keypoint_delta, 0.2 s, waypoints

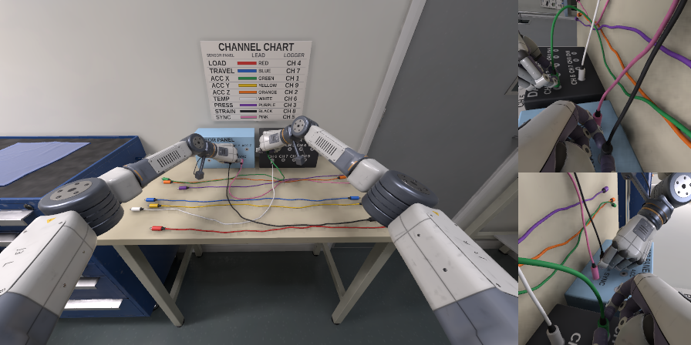R 33 336 678, -8 67 74, -99 0 -11, 3, tips 20 33 107, 19 57 108, 7 45 63, -10 43 56, -22 41 51. L -128 392 685, -1 67 74, -100 1 -2, 3, tips 20 -33 106, 19 -58 107, 7 -45 63, -10 -43 56, -22 -42 51. Base. Head 0 34. Camera 435, 0 55 83, 100 0 0

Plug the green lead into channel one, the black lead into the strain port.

R501502507498501499506501500t500520488i504482488m500500501r500500500l500500500 L494504511505500501496500500t500481489i504518489m500500501r500501501l500500500 B500501500 E501501
